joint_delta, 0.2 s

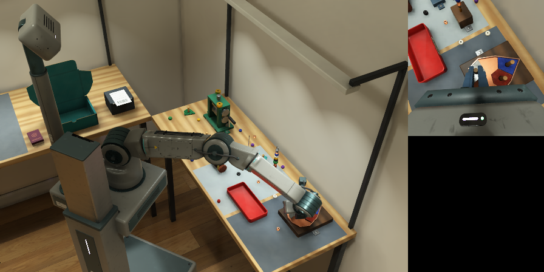R joints 75 74 -25 44 -124 -89 -131, 252 -634 63, 52 30 -80, 50 -87 0, 9. Torso joints 553. Base. Camera -909 -839 1417, 67 34 -66, 45 -89 0

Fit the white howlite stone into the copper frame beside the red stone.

R501504500502501504496491 B500500500
